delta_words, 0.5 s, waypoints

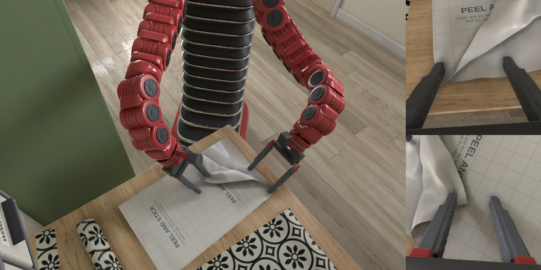R -2 766 366, 52 85 -10, -49 20 -85, 44. L 177 780 385, -59 71 -40, -55 1 83, 80. Camera 1595, 0 82 57, 100 0 0

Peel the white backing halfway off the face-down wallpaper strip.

R right 2 up 38 near 6 tipleft 1 open 1 L down 12 tipaway 1 tipright 1 open 1
